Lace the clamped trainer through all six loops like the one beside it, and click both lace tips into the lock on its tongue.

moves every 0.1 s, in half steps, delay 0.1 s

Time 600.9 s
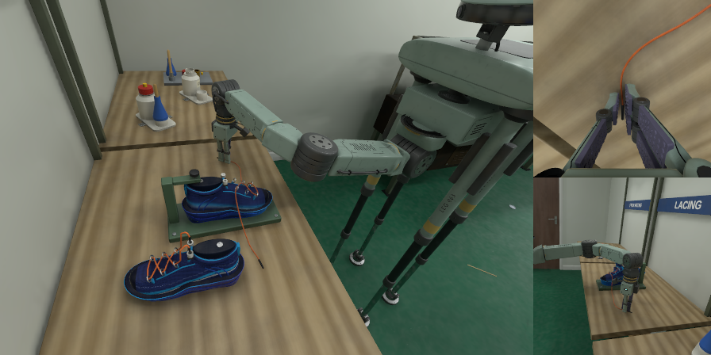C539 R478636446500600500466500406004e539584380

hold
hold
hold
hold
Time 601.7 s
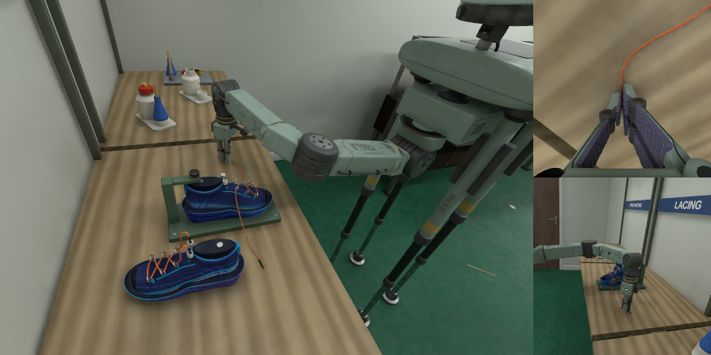C539 R477635445500600500466500406002e539583379

R505462473500474500500
R511464449500446500500
R517470428500420500500
R523470409502400500500
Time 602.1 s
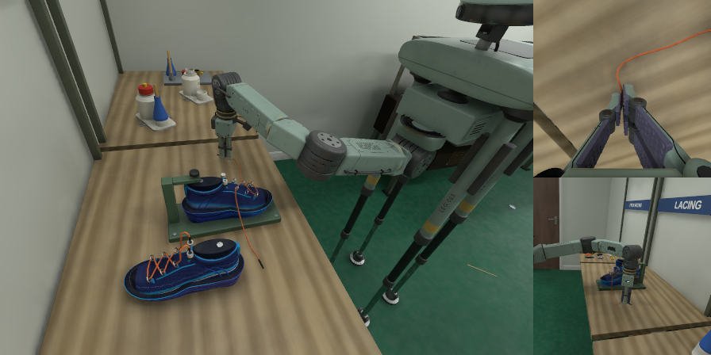C539 R479628438499600500495500400002e541579375

R524470407502394498500
R525470413500396498500
R528466423500398498500
R527460435500402498500
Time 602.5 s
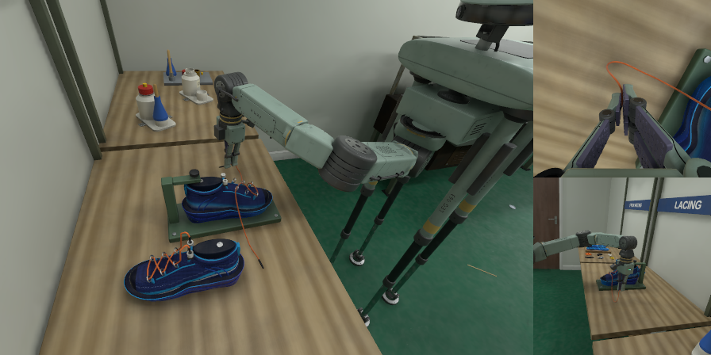C539 R485621418499600500565501424002e552573361

R526454441500400498500
R527450447500400498500
R525452451500406500500
R525460449500416500500
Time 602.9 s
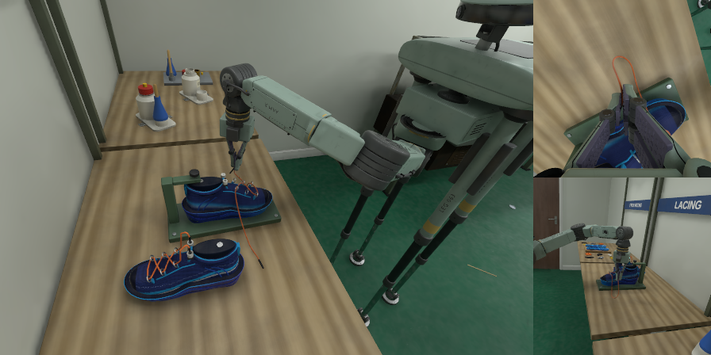C539 R491611406500600500599500488002e562565354

R525472449500430498500e538484476
R522486445500446498500e533510468
R522498443500460500500
R522504445500472500500
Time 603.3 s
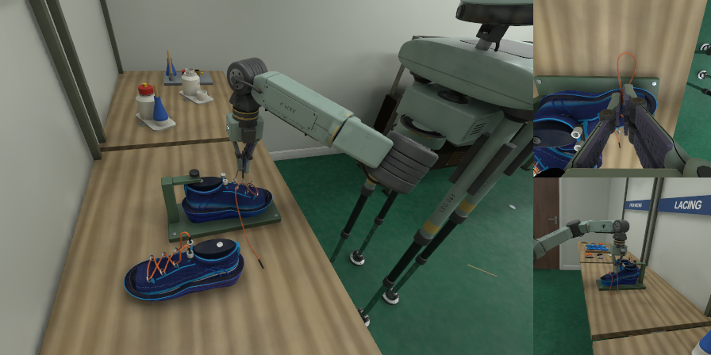C539 R496606395500600500594500535002e570561348

R523504447498482498500
R521506454492500497500
R522508459481522494500
R521506472473546491500
